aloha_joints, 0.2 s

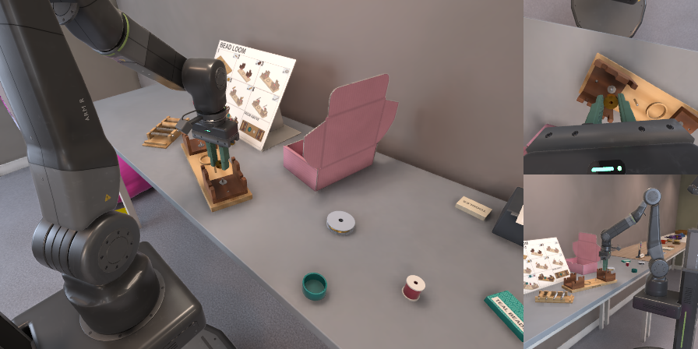R joints -26 17 109 0 54 -169, 396 89 98, 0 0 -100, -26 97 0, 26. Torso joints 387. Base. Camera 54 -440 514, 55 59 -59, 72 -70 -3
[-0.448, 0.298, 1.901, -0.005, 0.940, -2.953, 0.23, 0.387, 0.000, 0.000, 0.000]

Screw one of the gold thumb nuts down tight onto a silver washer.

[-0.453, 0.349, 1.923, -0.002, 0.871, -2.961, 0.15, 0.387, 0.000, 0.000, 0.000]
